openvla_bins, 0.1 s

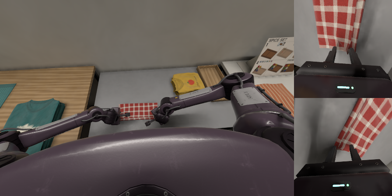R 72 132 739, -4 15 99, -59 -80 10, 40. L -208 133 739, -3 15 99, 3 99 -15, 40. Base. Head -6 62. Camera 1495, 0 -47 -88

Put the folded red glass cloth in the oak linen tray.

128 127 125 128 128 128 92 127 128 125 128 128 128 92 128 128 128 128 128
